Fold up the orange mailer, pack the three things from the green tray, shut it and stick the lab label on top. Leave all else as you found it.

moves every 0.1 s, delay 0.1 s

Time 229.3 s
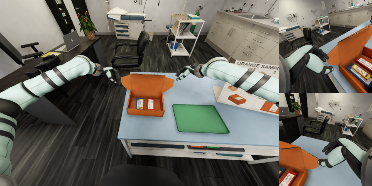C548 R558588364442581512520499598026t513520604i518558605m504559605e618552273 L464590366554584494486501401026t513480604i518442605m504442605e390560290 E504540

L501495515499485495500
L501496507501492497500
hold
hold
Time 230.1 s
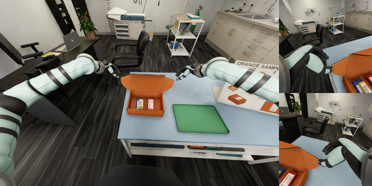C548 R558588364442581512520499598026t513520604i518558605m504559605e618552273 L465588372559581503505500400026t513480604i518442605m504442605e391560291 E504540

hold
R499499498
R499500498
hold
hold
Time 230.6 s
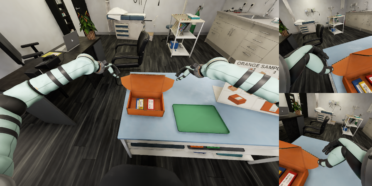C548 R557589364442581512520499598026t513520604i518558605m504559605e618552273 L465588372559581503505500400026t513480604i518442605m504442605e391561291 E504540

hold
R499498499e498505502
Re497515502
Re496524502
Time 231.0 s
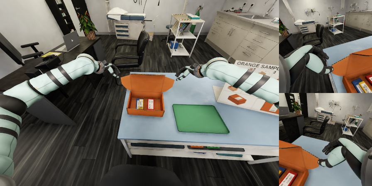C548 R557588364442581512520500598026t513520604i518558605m504559605e618555273 L465589372559581503505500400026t513480604i518442605m504442605e391561291 E504540

Re494528502
R500499499500500500500e492529502
Re492523502
hold
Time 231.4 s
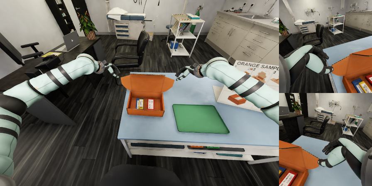C548 R557589364442581512520500598026t513520604i518558605m504559605e616566273 L465589372559581503505500400026t513480604i518442605m504442605e391561291 E504540

hold
R499500499 L501499499
R495506498500502500500 L505505499500501500500
R490512497500503500500 L510512499500502500500
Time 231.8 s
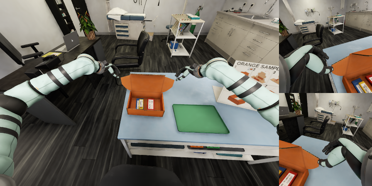C548 R556590364442581512521500598026t513520604i518558605m504559605e615568273 L466590372559581502504500400026t513480604i518442605m504442605e392561292 E504540

R488513499 L511514499
R490512501 L510512499
R491510501 L508510499
R493508500 L507508499
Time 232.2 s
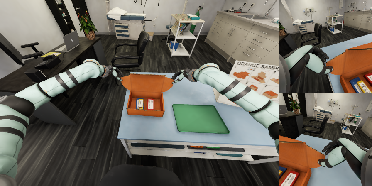C548 R552596365443581513522500598026t513520604i518558605m504559605e613571274 L470596372559581502503500400026t513480604i518442605m504442605e395565293 E504540

R496504499 L504504499
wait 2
Rt500502500i500498500m500498500 Lt500497500i500503500m500503500
Rt500505500i500496500m500496500 Lt500495500i500505500m500505500
Rm500496500 Li500506500m500505500
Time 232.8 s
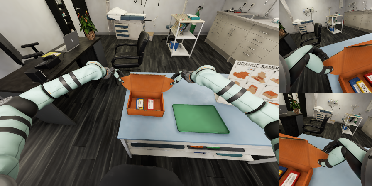C548 R551598365443581513522500598024t513521604i517558605m504558605e612572274 L471597372559581502503500400024t513479604i518443606m504443605e395566293 E504540

Rt500504500i500496500m500495500 Lt500496500i500506500m500505500
Rt500504500i500496500m500495500 Lt500496500i500506500m500505500
Rt500504500i500496500 Li500506500m500505500
Rt500504500i500496500m500495500 Lt500496500i500506500m500506500
